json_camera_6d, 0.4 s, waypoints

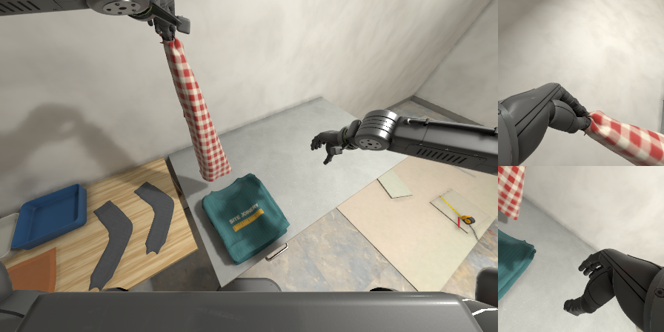R 239 -40 561, 0 61 79, -31 -75 58, 56, tips 12 5 104, 17 74 105, 3 73 105, -10 73 103, -23 75 92. L -177 -295 368, -25 10 96, -16 98 -14, 0, tips 13 -30 105, 18 -42 105, 5 -41 106, -11 -38 102, -23 -40 91. Base. Head 0 52. Camera 1590, 0 -62 -79
{"right": {"position": [0.239, -0.040, 0.561], "rotation": [-0.950, 0.245, -0.193, -0.311, -0.750, 0.583], "gripper": 0.056, "thumb": [0.012, 0.005, 0.104], "index": [0.017, 0.074, 0.105], "middle": [0.003, 0.073, 0.105], "ring": [-0.010, 0.073, 0.103], "little": [-0.023, 0.075, 0.092]}, "left": {"position": [-0.177, -0.295, 0.368], "rotation": [0.955, 0.186, 0.232, -0.156, 0.978, -0.141], "gripper": 0.000, "thumb": [0.013, -0.030, 0.105], "index": [0.018, -0.042, 0.105], "middle": [0.005, -0.041, 0.106], "ring": [-0.011, -0.038, 0.102], "little": [-0.023, -0.040, 0.091]}, "base": [0.000, 0.000, 0.000], "head": [0.000, 0.906]}

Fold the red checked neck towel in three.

{"right": {"position": [0.239, -0.040, 0.561], "rotation": [-0.950, 0.245, -0.192, -0.311, -0.750, 0.584], "gripper": 0.056, "thumb": [0.013, 0.005, 0.104], "index": [0.017, 0.074, 0.105], "middle": [0.003, 0.073, 0.105], "ring": [-0.010, 0.074, 0.103], "little": [-0.023, 0.075, 0.092]}, "left": {"position": [-0.176, -0.295, 0.367], "rotation": [0.955, 0.187, 0.232, -0.157, 0.977, -0.142], "gripper": 0.000, "thumb": [0.017, -0.067, 0.085], "index": [0.016, -0.021, 0.094], "middle": [0.004, -0.030, 0.100], "ring": [-0.011, -0.039, 0.102], "little": [-0.023, -0.040, 0.091]}, "base": [0.000, 0.000, 0.000], "head": [-0.001, 0.906]}
